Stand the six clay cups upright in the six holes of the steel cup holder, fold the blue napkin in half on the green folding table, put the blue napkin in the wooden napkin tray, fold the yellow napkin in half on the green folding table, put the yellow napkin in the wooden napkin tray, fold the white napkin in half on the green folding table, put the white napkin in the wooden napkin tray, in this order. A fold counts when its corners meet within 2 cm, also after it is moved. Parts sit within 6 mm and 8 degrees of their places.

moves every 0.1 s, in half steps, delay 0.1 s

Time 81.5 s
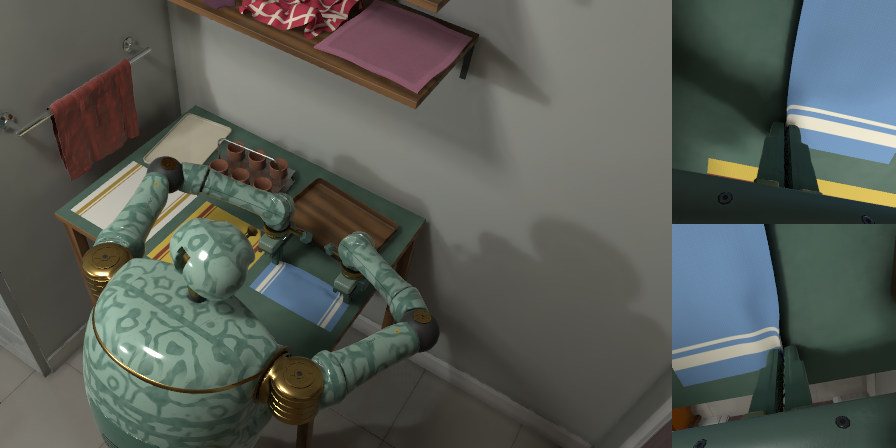C549 R542863495500600499552501585004e573796432 L492863526500600501448501415003e423787530

hold
hold
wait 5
R499498498
hold
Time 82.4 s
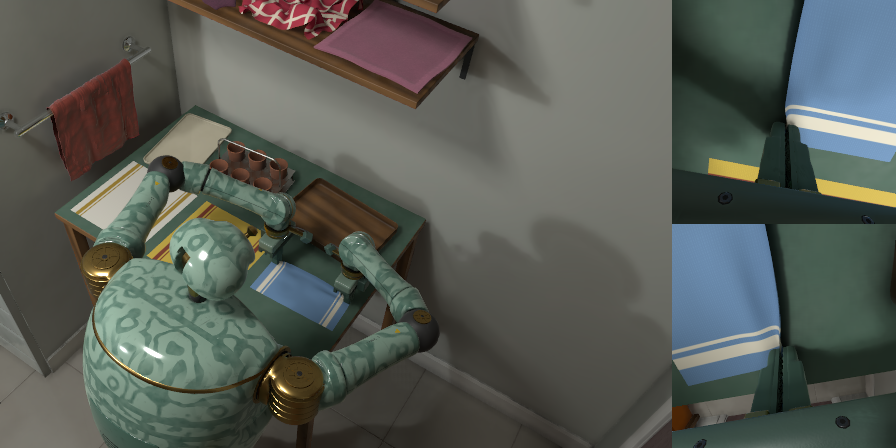C549 R542863495500600499552501586002e573796432 L492863527500600501448501415002e423786530

hold
hold
hold
R497476497502502499500 L499476496
R494450492 L496450493
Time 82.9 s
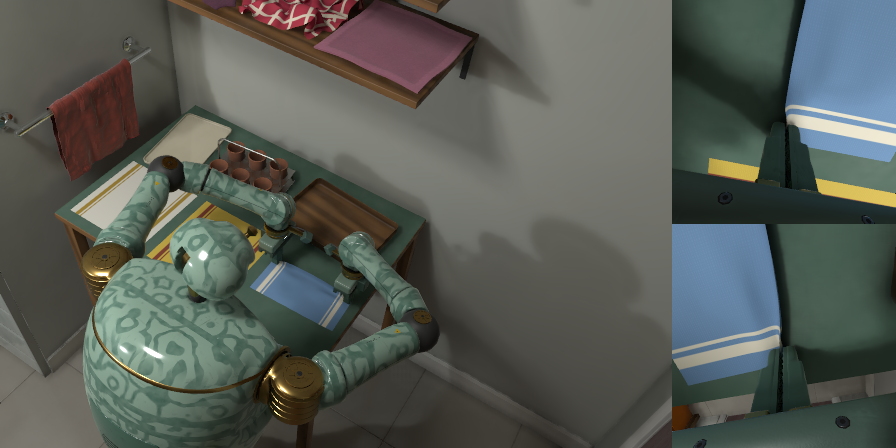C549 R542862495500600499552501585002e574795431 L492861526500600501448500415002e423785530

R491424486 L491424486
R487410478500502500500 L487410476
R482402471 L484402472
R481404467 L481404469
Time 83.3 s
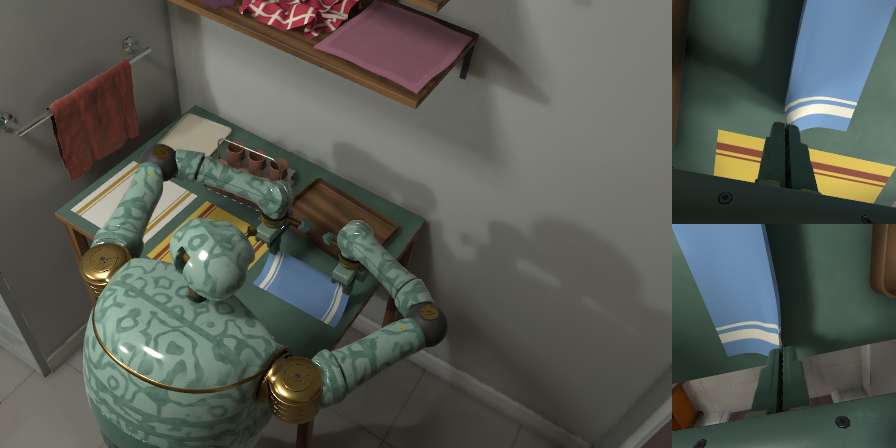C549 R540847492500600501553499585002e575788430 L490846523500600501448501415002e420777530

R482422471 L484420472
R487444478 L488442481
R492472490 L494470490
R499490498
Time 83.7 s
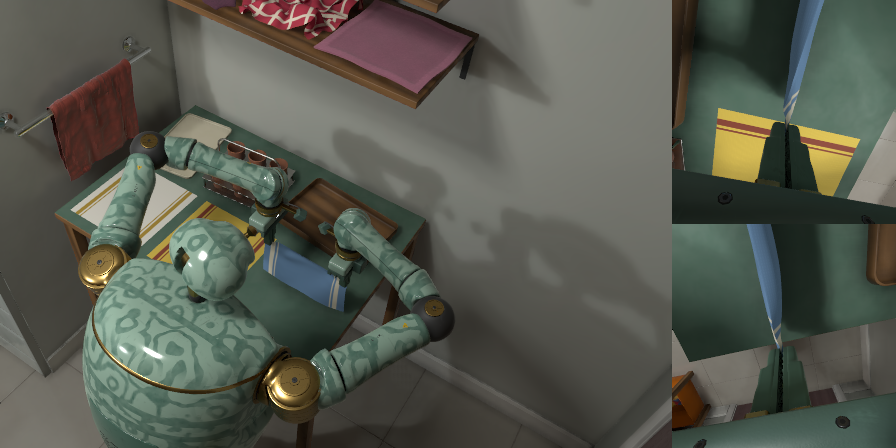C549 R537832487500600500553499585002e577776426 L487831518500600501448501415002e416766528

hold
hold
hold
hold
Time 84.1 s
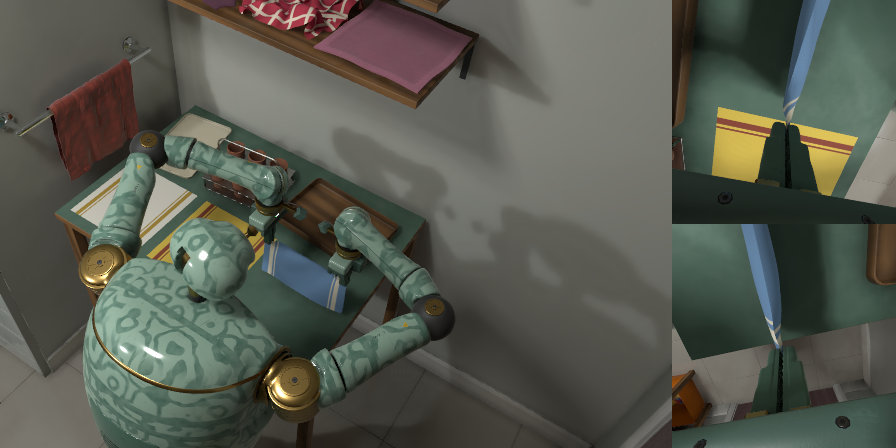C549 R537832487500600500553500585002e577775426 L487831518500600501448500415002e416765528

L499500498
B502501499
B506504498
B509506497
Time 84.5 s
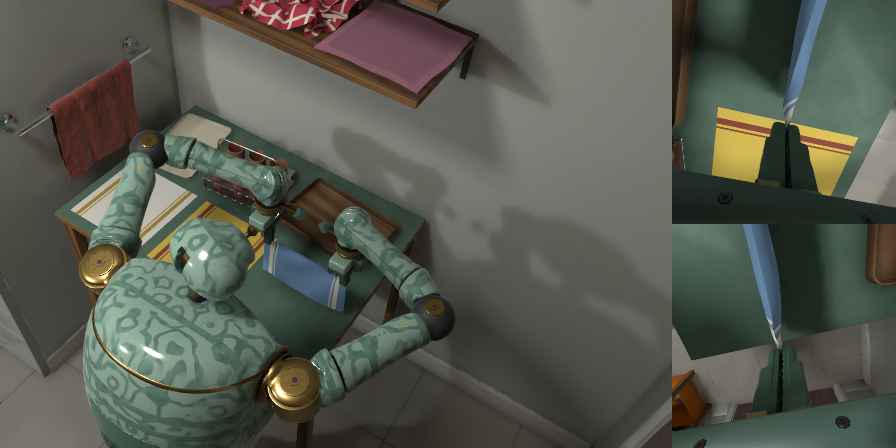C549 R537831487500600500553500585002e577775427 L487831518500600501448501415002e416765528

B512508496
B515509495
B517510494
B518511493
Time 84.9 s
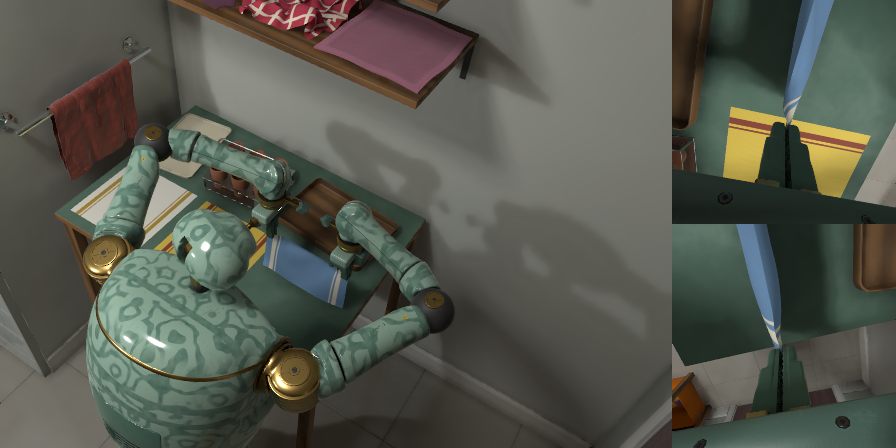C549 R538831492500600500554500584002e577775431 L489831524500600501446501416002e418765535

B520513492
B521514492
B521513493
B520513493
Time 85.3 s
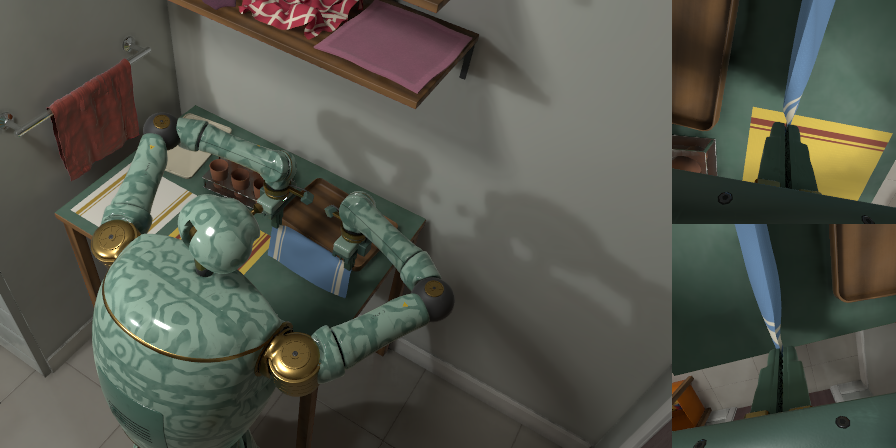C549 R540832502500600500557500583002e578776440 L492831535500600501444500417002e422765548

B520512493
R499498498 B519512493
B516510494
B514509495
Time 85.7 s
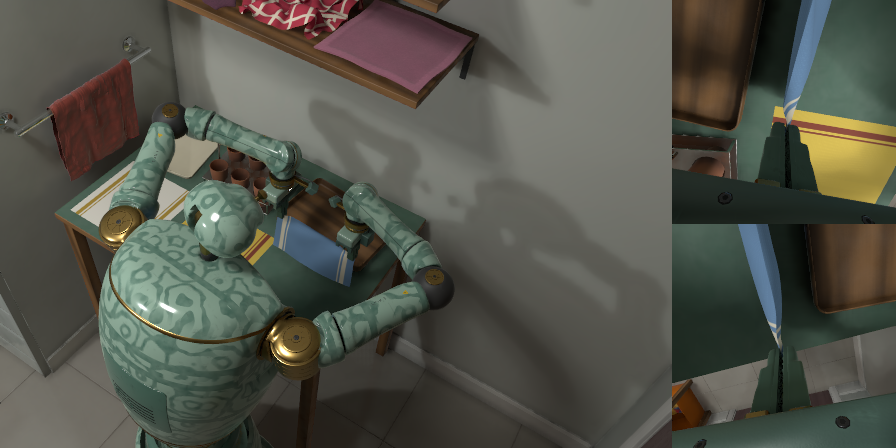C549 R542832508500600500558500581002e578775445 L495831542500600501443500418002e424765555

B511507496
B509505497
B505503498
hold
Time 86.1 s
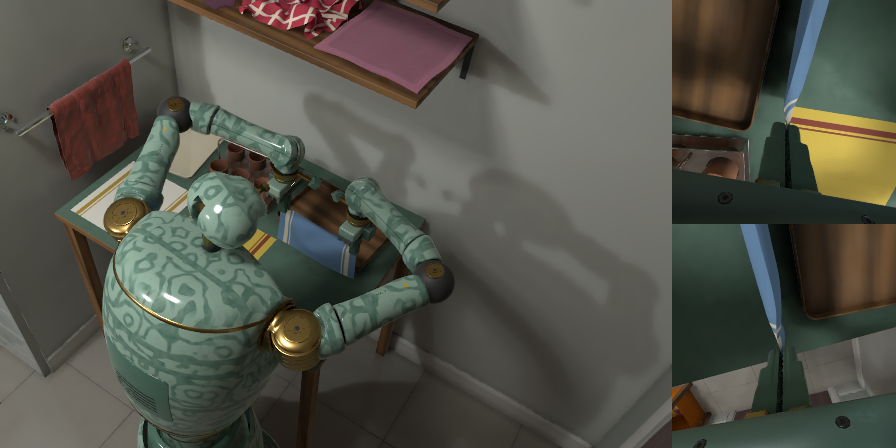C549 R544832512500600500559500581002e579775449 L496831547500600501442500419002e426765562

hold
hold
hold
hold
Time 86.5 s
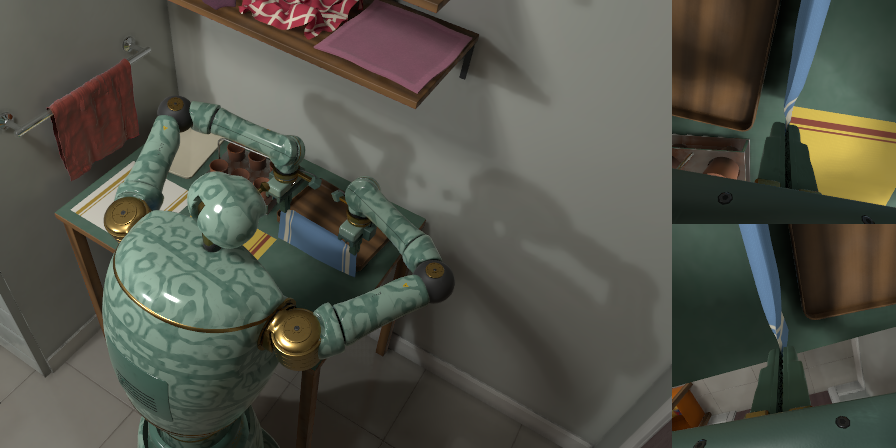C549 R544832512500600500559500581002e579775450 L496831547500600501442501419002e426765562

hold
hold
hold
hold
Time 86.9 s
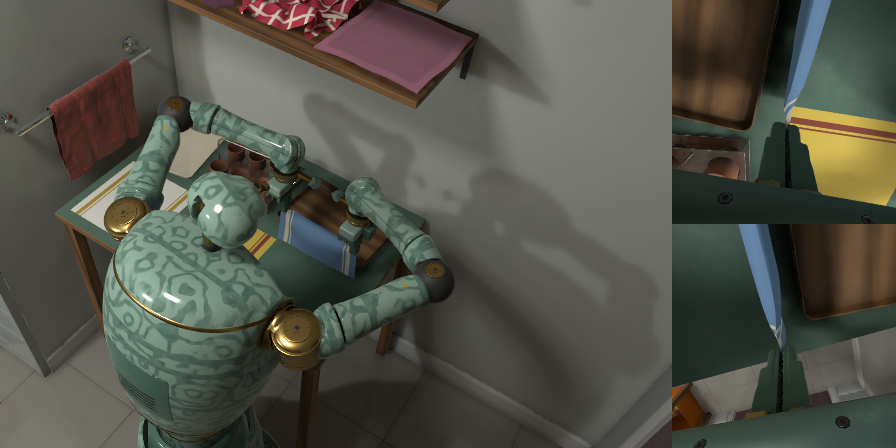C549 R544832512500600500559500581002e579775450 L496831547500600501442500419002e426765562

hold
R494506515 L496506518502502500500
R490512533500502500500 L493512537501504502500
R500520551500504498500 L503520556503504503500
R516522561503502497500 L517524566508502502500
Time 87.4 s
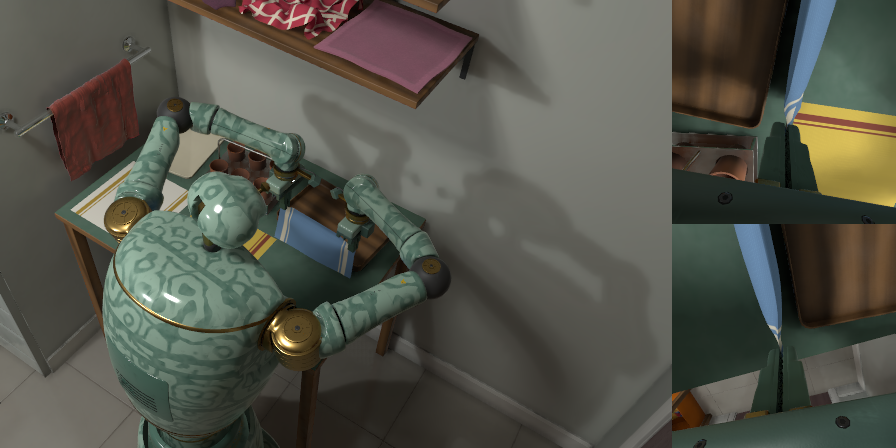C549 R543833517500600500560500580002e578776453 L496833552499600501440500420002e425767563

R530522563507500497500 L532522565510502502500
R540522559507500497500 L539520561510502500500
R542524555507502496500 L541524555510500500500
R539526552507500496500 L539528552510500500500
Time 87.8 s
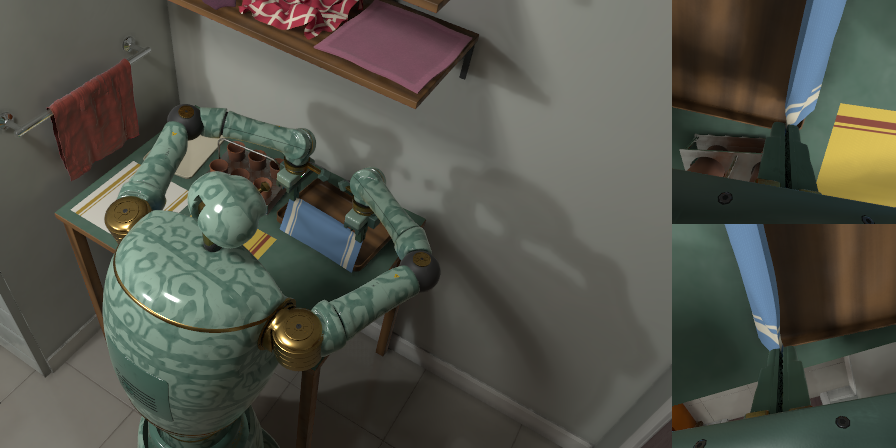C549 R550839530502600502560497580002e574781460 L503838566498600507439504421002e431772563

R536532549507500496500 L538532548509500498500
R535536545507500496500 L535536543509500498500
R531538542507500496500 L532538540509500498500
R530538538505500495500 L530540538509500498500
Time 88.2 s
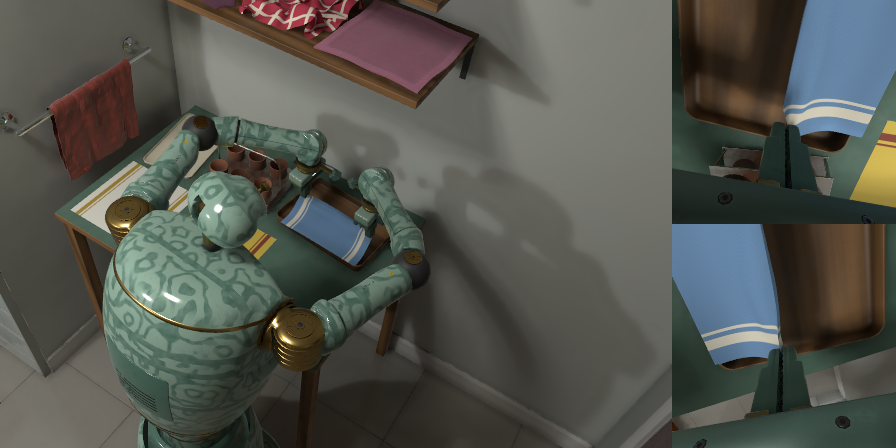C549 R558847541505600506560492579002e569789467 L511846577497599513440509421002e442780560

R528540537505500495500 L530540538509500498500
R528540537507500496500 L528540537509500498500
R527538535 L525538533
R522532530505500497500 L523534526504500499500
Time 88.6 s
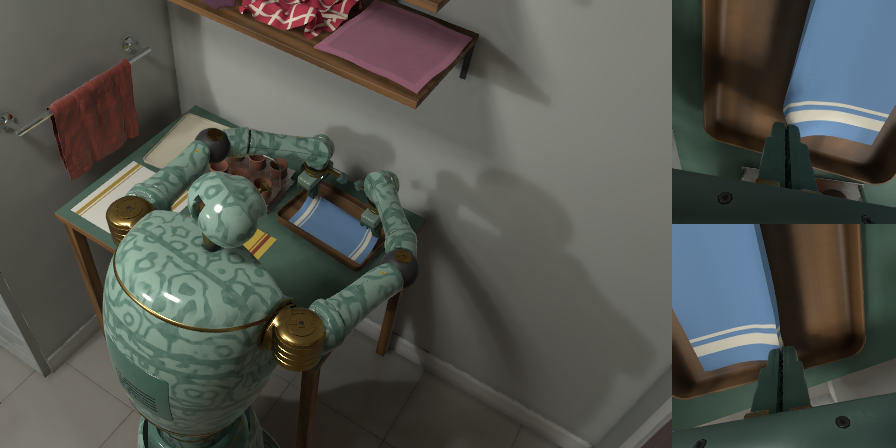C549 R564855548507599509560488579002e565793471 L517854584498598518440513421002e447786557

R515528522 L520528521
R512522517 L514522518
R508512508
L501502502
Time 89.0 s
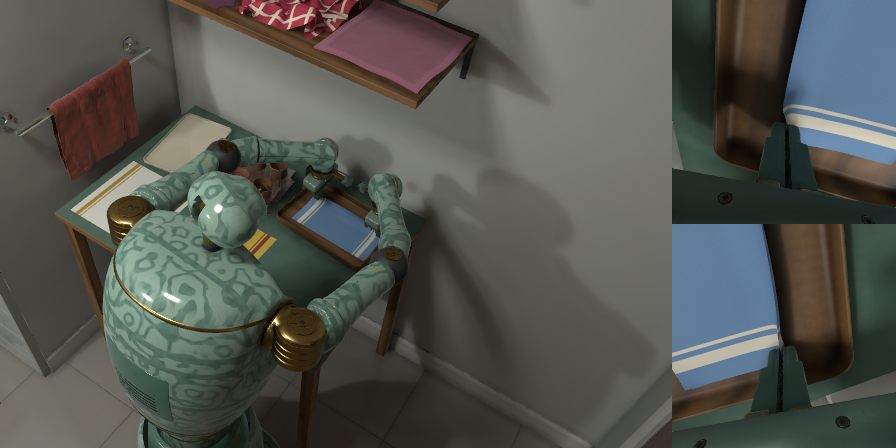C549 R567861553508599510560487579002e560797475 L520860589498598518440514421002e454792553

R500498500
hold
hold
hold
R503492505500500500518 L503494503500500500518
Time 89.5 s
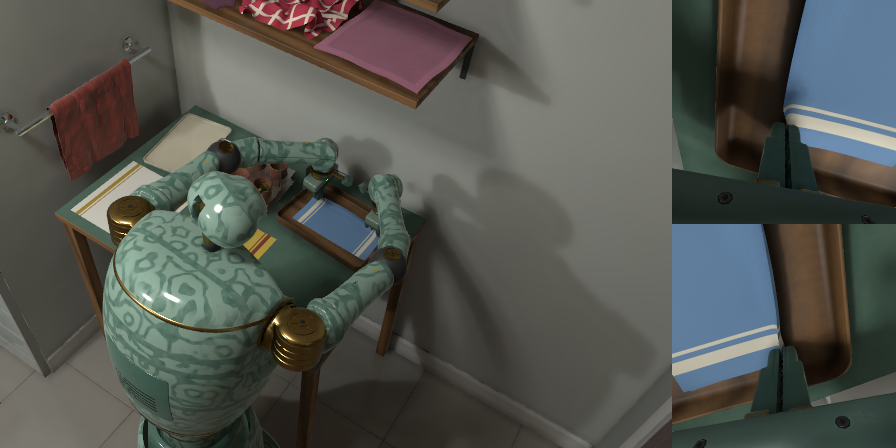C549 R567861553508599511560486579002e559798475 L520860589498598519440514421002e455792553

R506486510500500500523 L509488506502500500523
R504470507 L507474506
R500454498500500500504 L500454500500500500504
R490434483 L489434485e477454517
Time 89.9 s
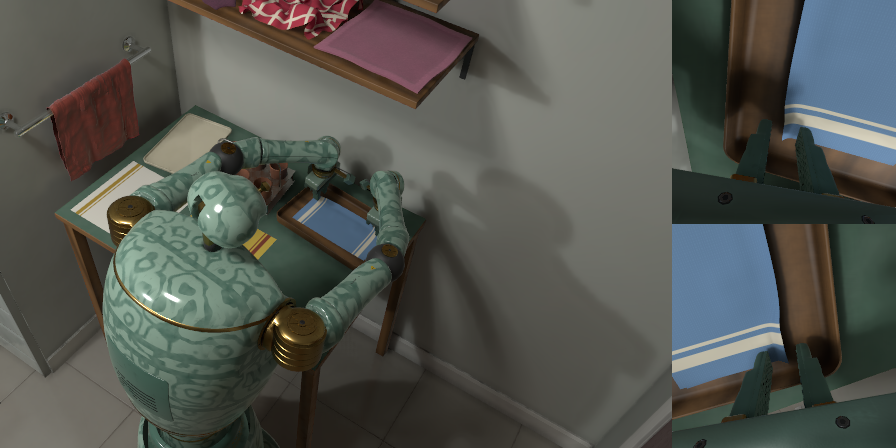C549 R568858555508599511560487579025e557796477 L522857590498598519440514421025e456791552

R475426467498500501503 L475426467496500501503e461440526
R455440448495500503500 L453440448494498501500
R436464431493500504500e545470459 L434464433492498500500
R426486423492500506500 L419488423488500499500
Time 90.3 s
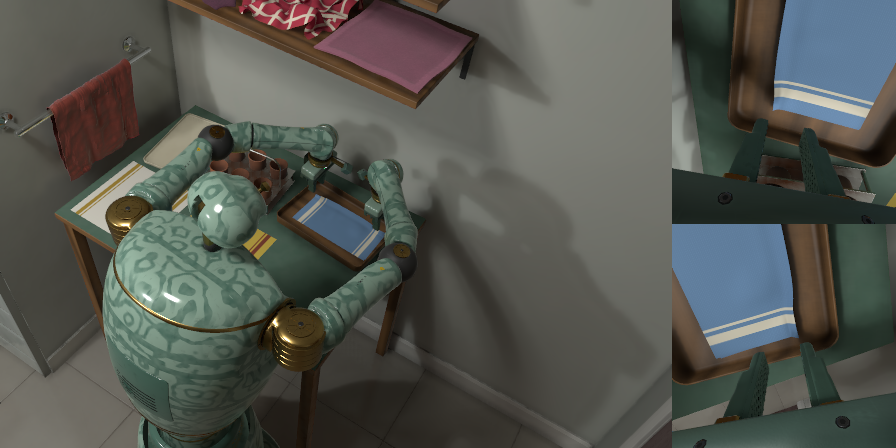C549 R563844549507599510560488579032e565789471 L516844584498598517440513421032e448780557

R423502418492500506505 L414502420487500501505
R421508418490498506500 L414510420488500499500
R419510417490498506500 L414512418488500499500
R420510420493500504500 L414510420488498499500
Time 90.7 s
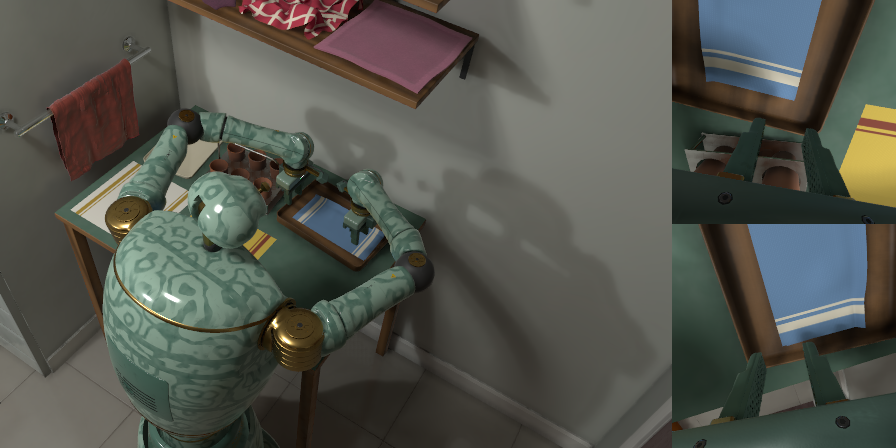C549 R547843532504600505560494580037e572786463 L499844568499599510440508420037e428776564

R425510425493500504503 L421508426488498499503
R440508439 L436508440490500500500
R457506457495498503500 L455506456492500500500
R477502476 L475504476
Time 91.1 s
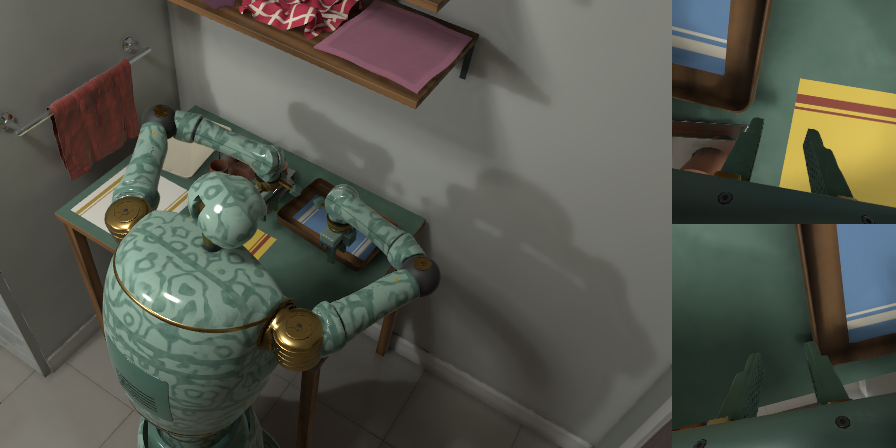C549 R532845517502600501560498580040e574784459 L483845553500600504441503419040e413776566

hold
hold
hold
hold
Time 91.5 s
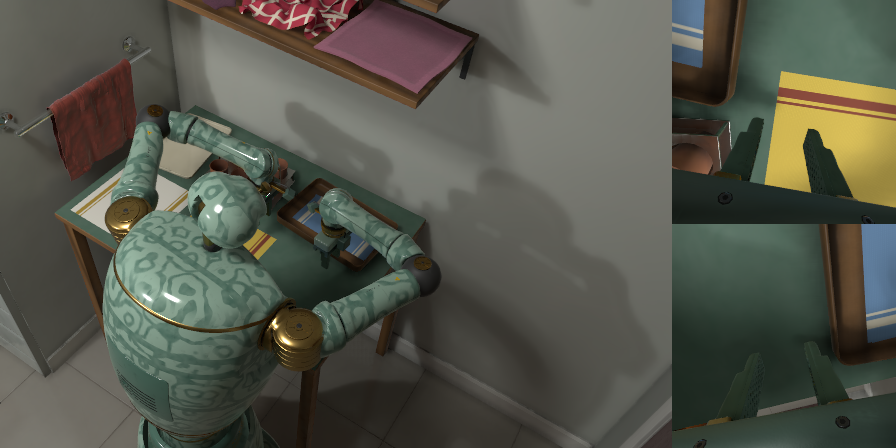C549 R529846514501600500559500581040e575784459 L480846551500600501441501419040e411776566

hold
B497504501
B491512503
B485521505
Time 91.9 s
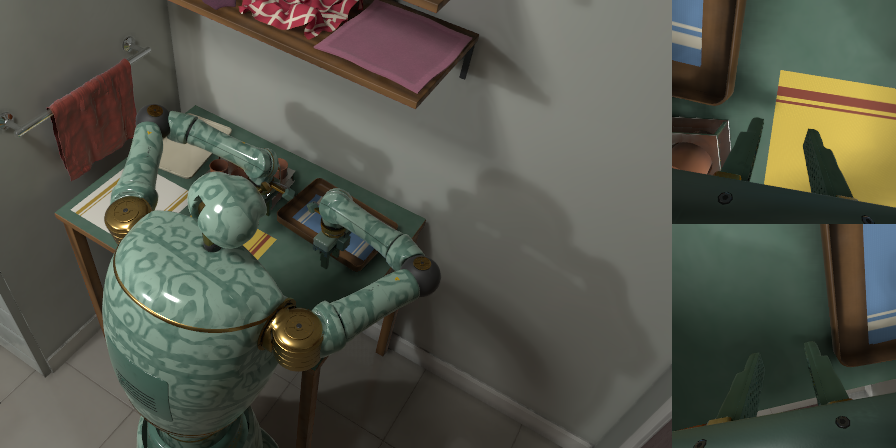C549 R528846515500600500559500581040e574784459 L479846551500600501441501419040e410776566

B480529507
B475535509
B472538510
B471540511
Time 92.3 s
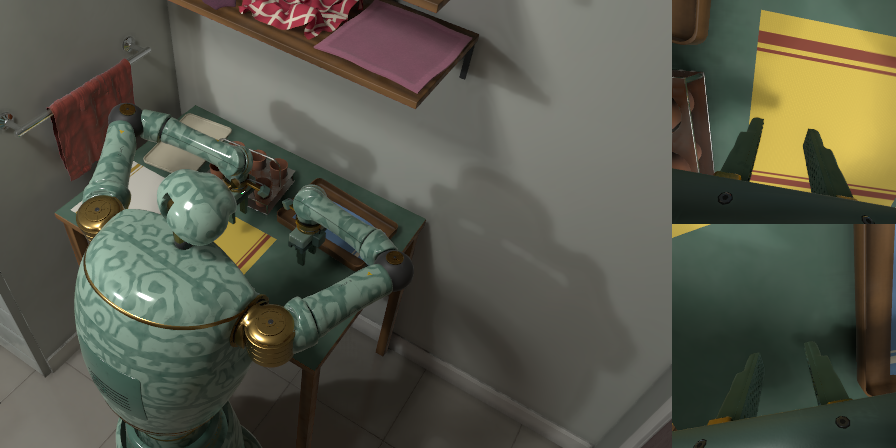C549 R510846517500600500557500582040e559784462 L460846552500600501443501418040e393776565

B471541511
B472539510
B474535509
B479530508
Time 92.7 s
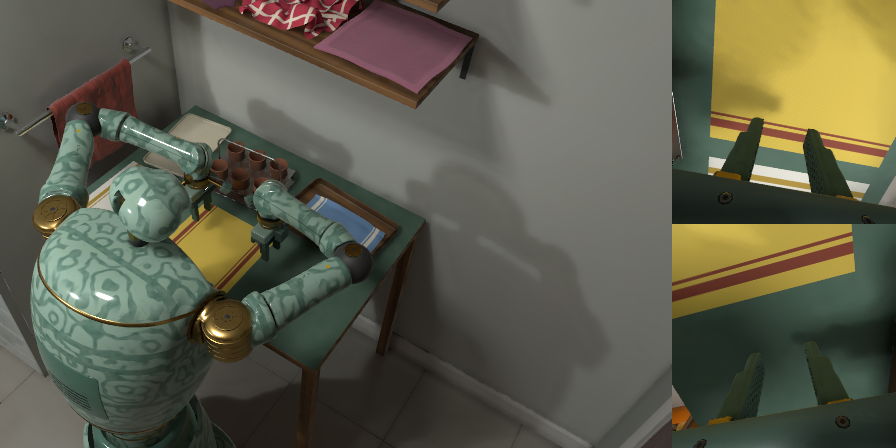C549 R486846519501600500554500584040e537784466 L435846552500600501445501416040e368776564

B484523506
B490514503
B495506501
hold
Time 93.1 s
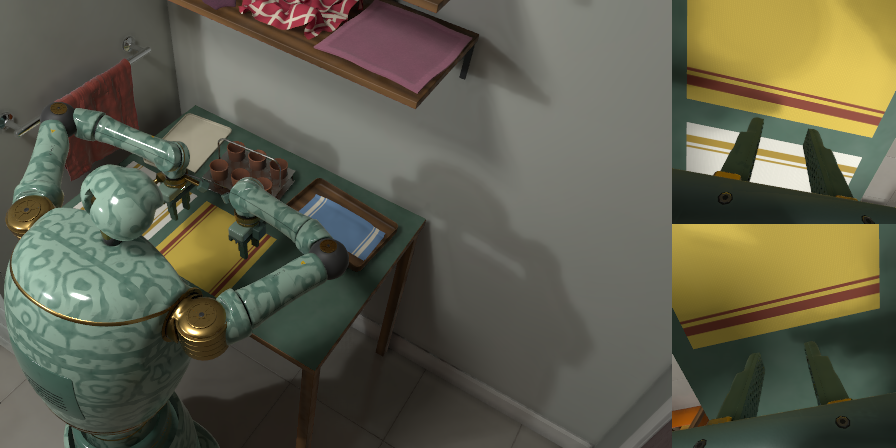C549 R474846519501600500553500585040e524784468 L422846552500600501447501415040e353776562

hold
hold
hold
hold
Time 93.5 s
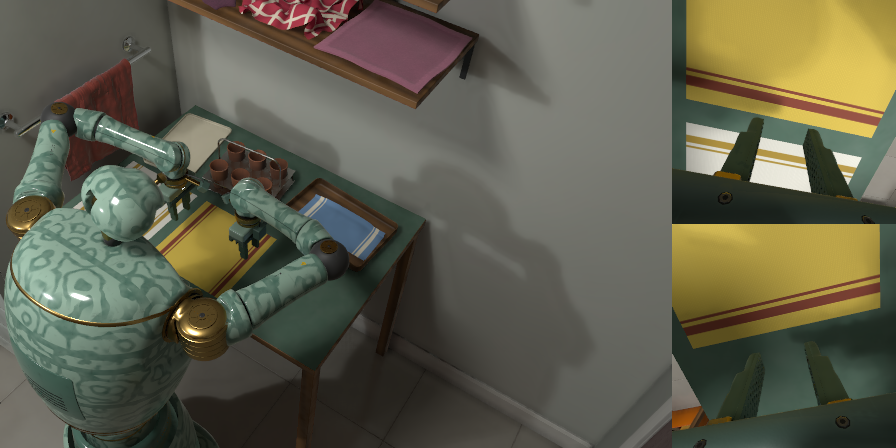C549 R474846519501600500553500585040e524784467 L423846552500600501447501415040e353776562

hold
R498516500 L496514499
R496534501 L494530501
R493552503 L491548502
R491564502 L489558504498498500500
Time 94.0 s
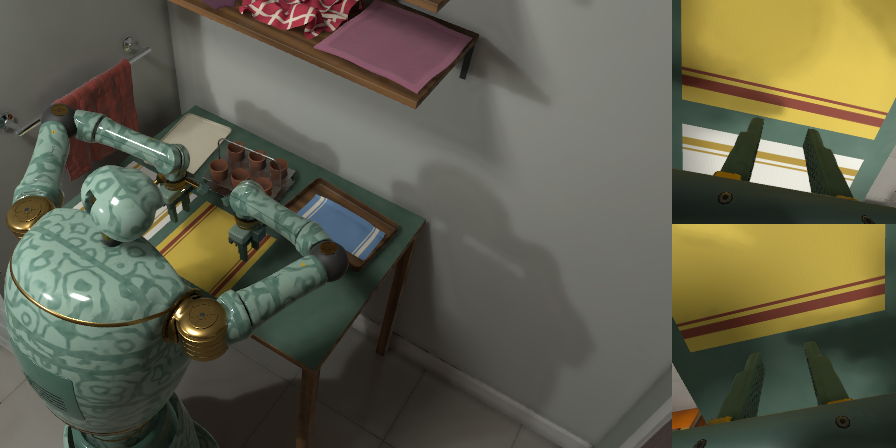C549 R474849519500600500553500585040e523786468 L422849552500600501447501415040e352778562

R491560502 L489556502
R496550501 L494546501
R498538500 L496536501
R500526498502500500492 L498526500500500500492
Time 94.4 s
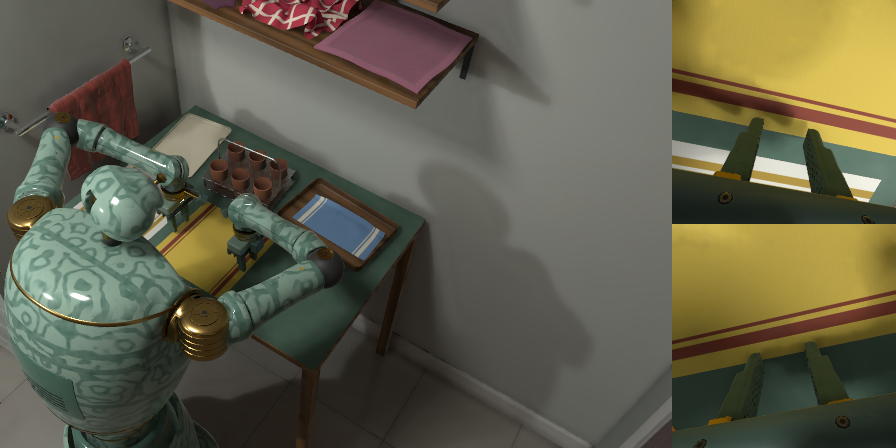C549 R472862520500600500553500585040e522795469 L420861553500600500447500415040e352785563

R500512498
R502510500500498500490 L500508500500498500490
L502508500500498500490
R501510502500502500490 L500508502500500500490
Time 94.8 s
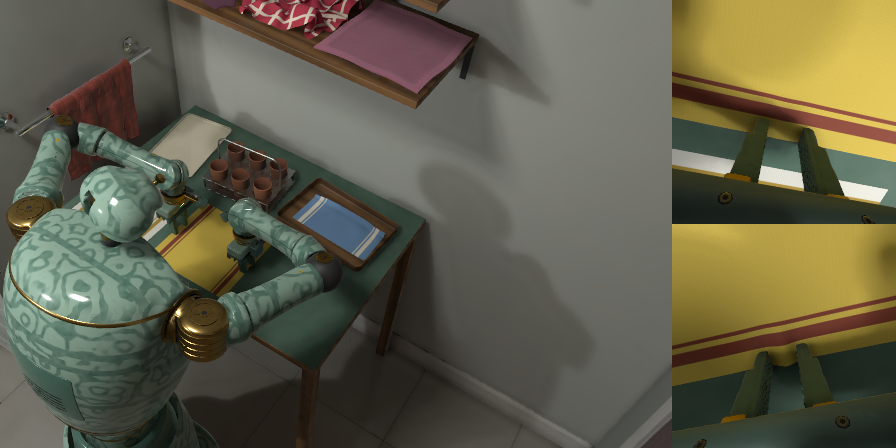C549 R472864520500600500552500585024e522797469 L420863552500600500448500415030e352787563

R502510500500502500500 L500508502500500500490
R502510500500500500492 L500508502500500500490
L500508500500500500492
L500508500500500500493
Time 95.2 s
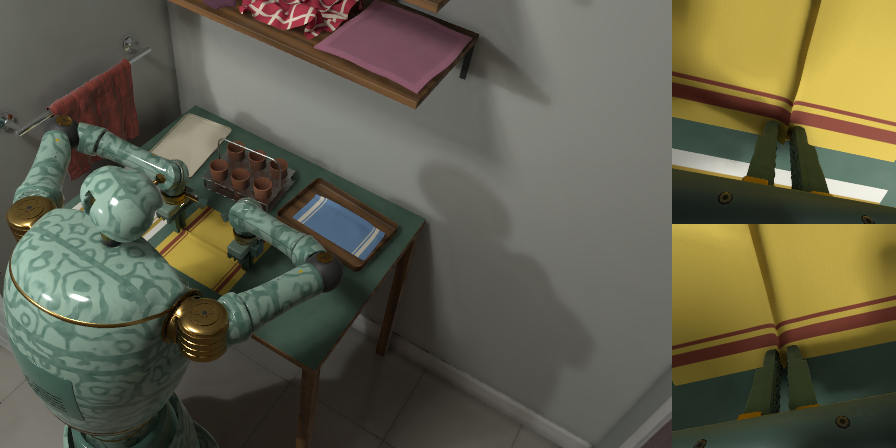C549 R472864520500600500553500585008e522797469 L420863552500600500448500415007e352787563

hold
hold
hold
R502502500 L500500502
R502496500 L500496502
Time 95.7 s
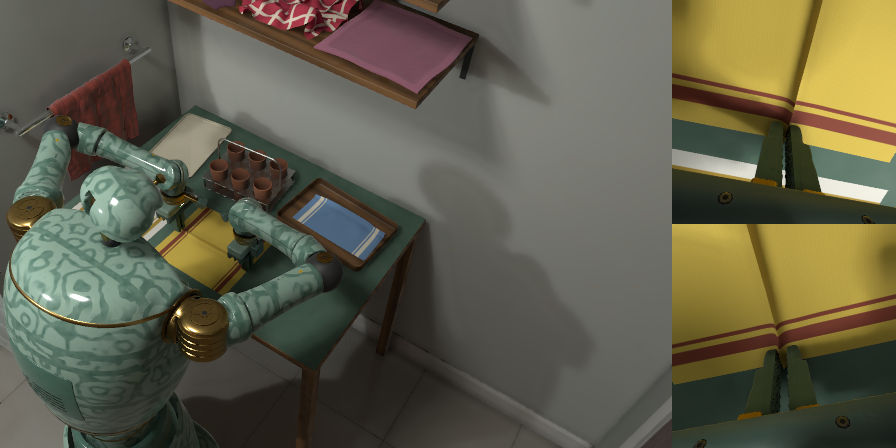C549 R472864520500600500553500585008e522797469 L420863552500600500448500415004e351787563

R500492500500500500495 L500492500502498500495
R500490498 L500490498
R500492498500500500495 L500492498500500500500
hold
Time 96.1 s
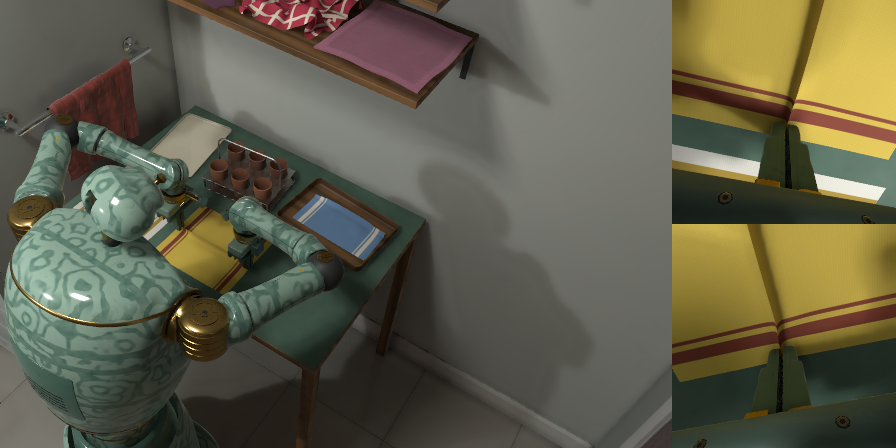C549 R472863520500600500553500585002e522796469 L420862552500600501448501414002e351786563

hold
hold
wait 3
R497480497500500498500 L499480498
R494458492 L496458493500502502500
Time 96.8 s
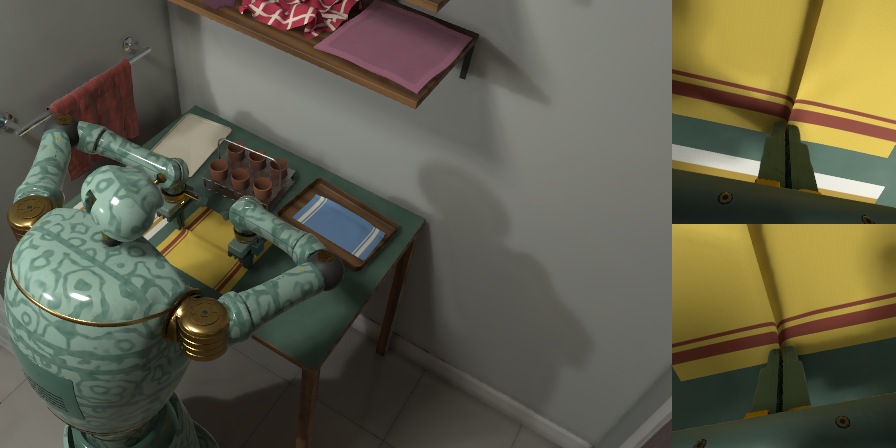C549 R472862520500600500553500585002e522795469 L420862553500600500448500414002e351785563

R487440478 L486440480
R480434464 L479434466
R475432457 L475432457
R472434452 L472434452500500500500
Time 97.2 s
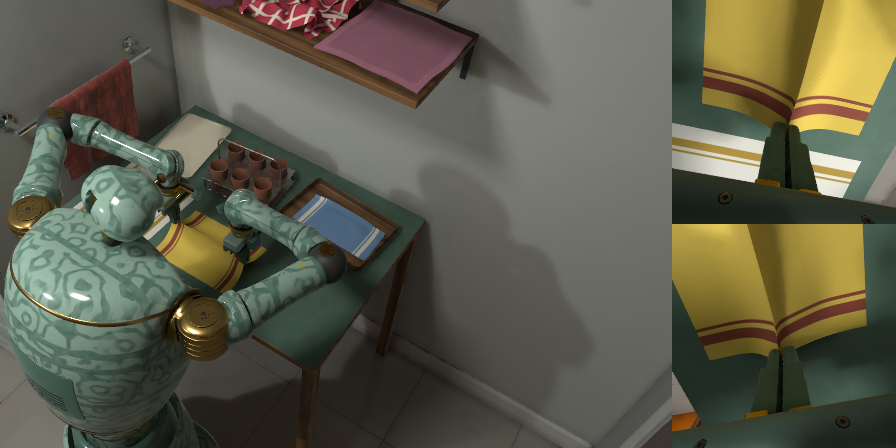C549 R470851516501600501553499585002e523787468 L418851549500600501447500415002e349779562

R471434450 L473434450
R472436452 L472434452
R477446460 L477446460
R483460469 L483462469
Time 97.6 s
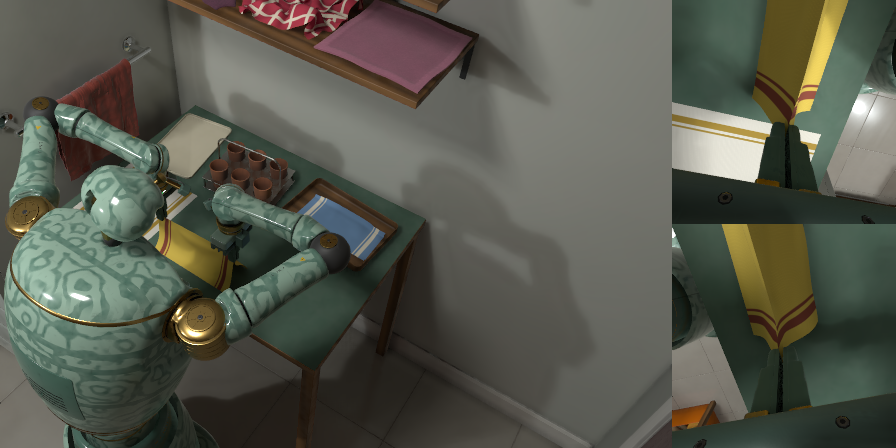C549 R464838506501600501553499585002e524775466 L412837539500600501447501415002e344770560

R490478483 L492480484
L497492495
hold
hold
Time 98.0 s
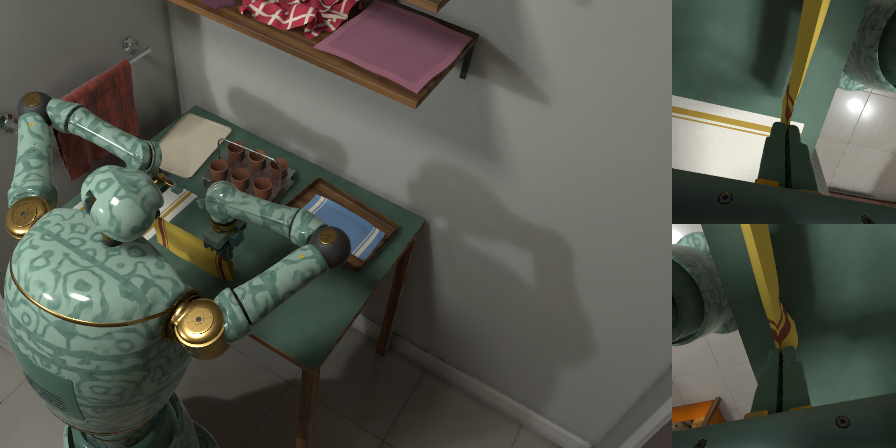C549 R462832502500600500553500585002e523770465 L410831535500600501447500415002e342766559

hold
hold
hold
R509512514 L509512512
